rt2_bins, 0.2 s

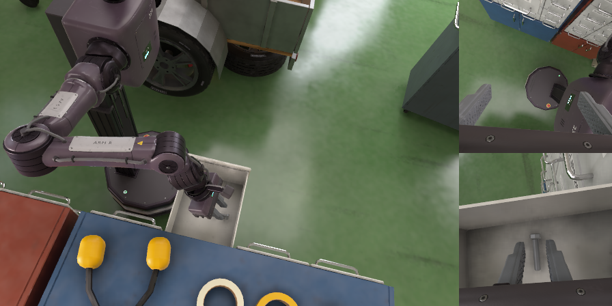R 491 -472 1194, 47 -3 -88, -6 -100 0, 26. L 309 -55 1567, 2 -32 -95, -96 -27 7, 110. Camera 501 -769 2080, -3 48 -88, 97 21 9

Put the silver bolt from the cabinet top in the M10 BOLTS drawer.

0 126 128 163 128 128 128 195 128 128 128 128 128 128 0
